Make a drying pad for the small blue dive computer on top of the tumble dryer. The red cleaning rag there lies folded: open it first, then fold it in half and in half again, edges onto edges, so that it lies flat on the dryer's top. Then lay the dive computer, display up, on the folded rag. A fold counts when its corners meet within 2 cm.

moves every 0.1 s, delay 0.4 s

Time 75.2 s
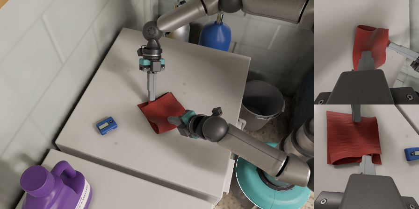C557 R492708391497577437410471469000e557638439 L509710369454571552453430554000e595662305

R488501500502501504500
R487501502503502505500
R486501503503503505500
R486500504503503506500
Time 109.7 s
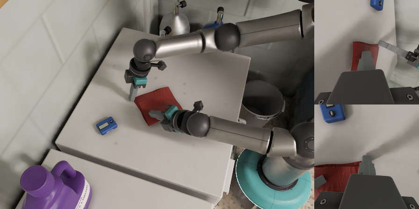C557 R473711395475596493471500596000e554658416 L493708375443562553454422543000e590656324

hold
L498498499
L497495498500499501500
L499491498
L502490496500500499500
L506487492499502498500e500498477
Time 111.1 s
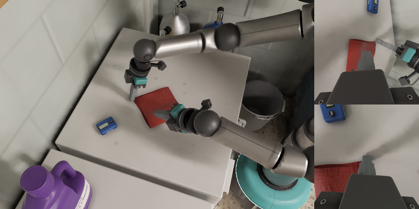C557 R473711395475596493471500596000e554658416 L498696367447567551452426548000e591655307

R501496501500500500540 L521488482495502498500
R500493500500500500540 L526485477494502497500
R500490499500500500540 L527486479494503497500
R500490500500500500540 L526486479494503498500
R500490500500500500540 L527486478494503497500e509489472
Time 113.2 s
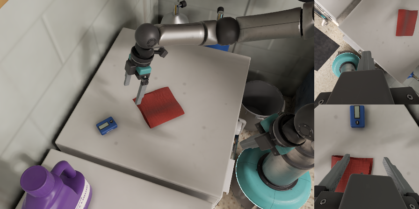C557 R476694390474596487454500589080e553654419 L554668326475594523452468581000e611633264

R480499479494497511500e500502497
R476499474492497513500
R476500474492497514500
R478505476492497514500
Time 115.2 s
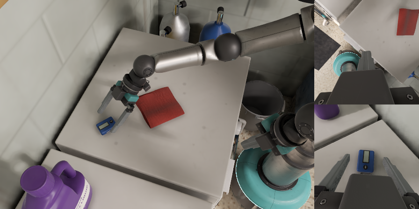C557 R453706367442572462445500583080e553659404 L554668326476594522452468581000e610633264

hold
hold
R500501500500500500492
hold
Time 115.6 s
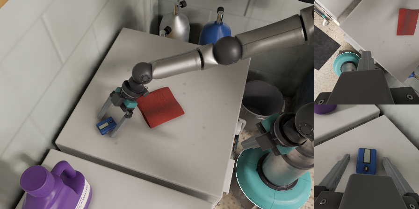C557 R452711366442572462445500583080e552659402 L554668326476594522452468581000e610633264

hold
R501501499499499499492
hold
R501501499500500500492
R501501499500500500500
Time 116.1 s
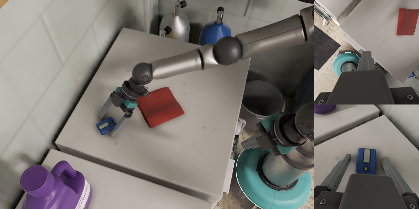C557 R452711367442572462445499583072e553659402 L554668326476594522452468581000e610633264

R501501499500500499492
hold
R501501498499499500492
R500501499499499500500
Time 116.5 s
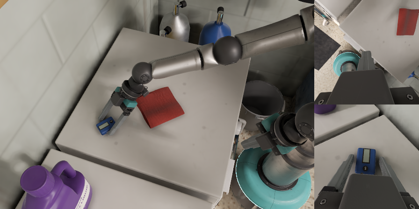C557 R452711367442572462445499583057e553659402 L554668326476594522452468581000e610633264

R500501500500500499492
hold
R500501500500500500492
hold
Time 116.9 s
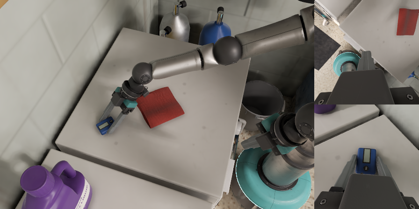C557 R452711366442572461444500583045e552659402 L554668326476594522452468581000e610633264

hold
R501486501
R503471502
R511468508500501500500
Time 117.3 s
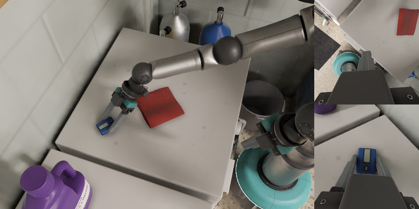C557 R452711366442572461444500583044e553659402 L554668326476594522452468581000e610633264

R522476513500502500500
R532486519499503500500 L500500500
R539493522499503500500
R543497524500503499500
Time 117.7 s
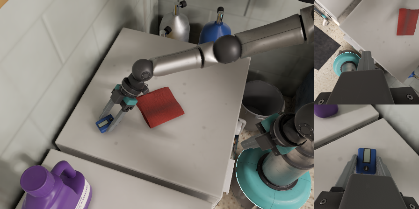C557 R453705367442572462444500583044e553659405 L554668326476594522452468581000e610633264

R543498524500504499500
R543499525500504500500
R543500525500504500500
R542500525499504500500
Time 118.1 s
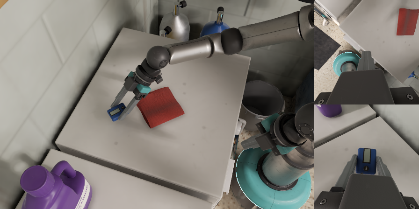C557 R465698374440572464448500585044e561667423 L554668326476594523452468581000e610633264

R541502524499504500500
R531510518500503500500
R517520511
R506518505
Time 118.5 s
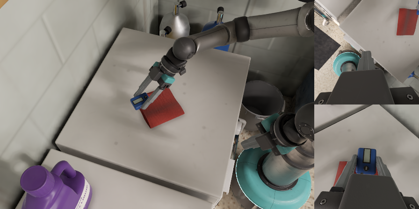C557 R487698385438572468454499589044e578669445 L554668326476594523452468581000e610633264

hold
hold
R500500500
hold
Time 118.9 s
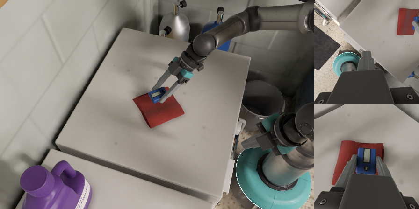C557 R498703391437572470457500590044e587670452 L554668326476594523452468581000e610633264

R499502496
R499504492
R499506492
R499507496
R499507499
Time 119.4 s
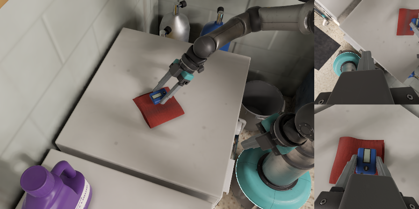C557 R498704391437572470457500590044e587670452 L554668326476594522452468581000e610633264

R500507500
R501505500
R500502500
hold
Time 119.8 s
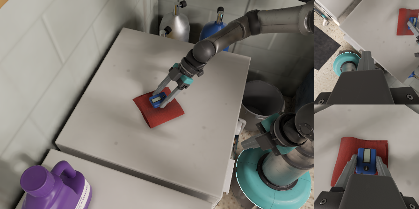C557 R497706389437572470457500590044e587672449 L554668326476594522452468581000e610633264

R500500500
hold
R500501500
R500502500
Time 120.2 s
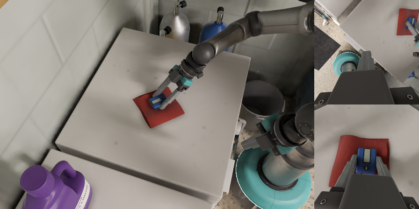C557 R497708389437572470457500590044e587673449 L554668326476594522452468581000e610633264

R500502500
hold
hold
hold
R500501500500500499514
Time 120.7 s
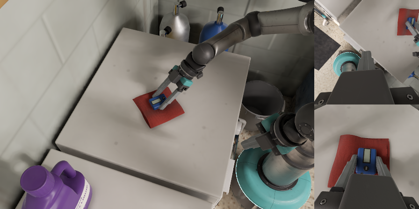C557 R497709389437572470457500590044e587673449 L554668326476594522452468581000e610633264

hold
hold
hold
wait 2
R500499500
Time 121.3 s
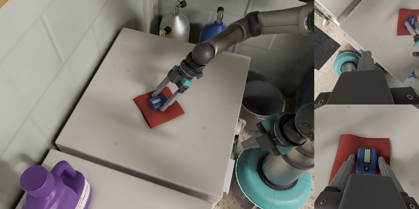C557 R497709388438572470457500590058e587673449 L554668326476594522452468581000e610633264

R500491500
R500480500
R499472501
R497469503501500499500
R490470509503500494500
R483472515505500490500
R478475521506499487500
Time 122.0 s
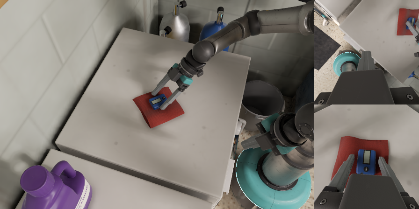C557 R498704389438572470457500590058e585670450 L554668326476594522452468581000e610633264

R477480524507499485500
R476482525508500484500
R476482523508500485500
R484486515505499490500
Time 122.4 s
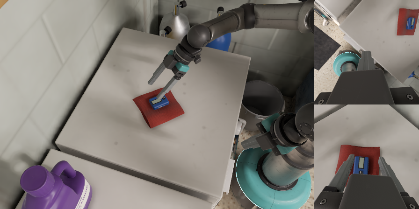C557 R493693393443578474457499590058e578664450 L554668326476594522452468581000e610633264

R493494507
hold
hold
L500500500500500500540
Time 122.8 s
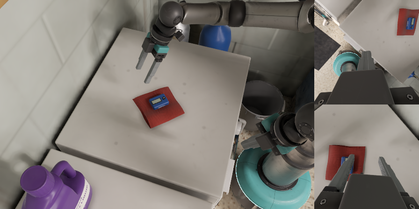C557 R484685403463591483457500590058e563654440 L554668326476594522452468581000e610633264

L500500500500500500540
L500500500500500500540
L500500500500500500540
L500500500500500500540
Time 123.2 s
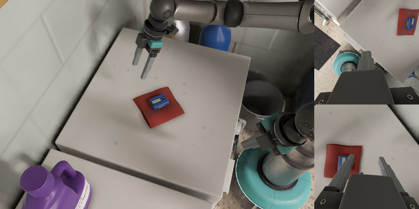C557 R482683405467593484456500590058e560652438 L554668326476594522452468581000e610633264

L500500500500500500540
L500500500500500500540
L500500500500500500535
hold
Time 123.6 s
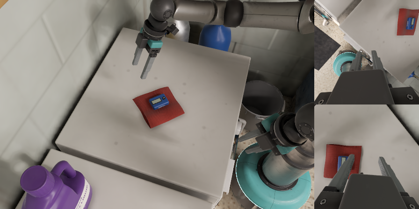C557 R482683405466593484457500590058e561652438 L554668326476594522452468581027e610633264

hold
hold
hold
hold
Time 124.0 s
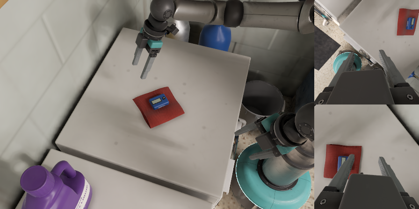C557 R482683405466593484457500590058e561652438 L554668326476594522452468581068e610633264

hold
hold
hold
hold
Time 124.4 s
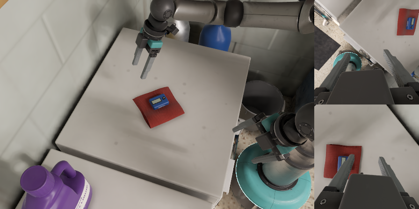C557 R482683405466593484457500590058e561652438 L554668326476594522452468581080e610633264

hold
hold
hold
hold
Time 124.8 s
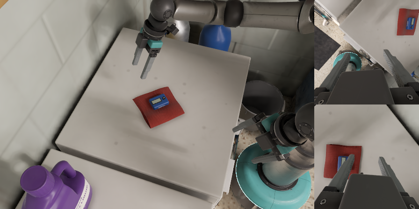C557 R482683405466593484457500590058e561652438 L554668326476594522452468581080e610633264

hold
hold
hold
hold
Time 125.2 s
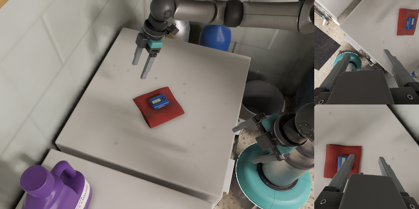C557 R482683405466593484457500590058e561652438 L554668326476594522452468581080e610633264

done
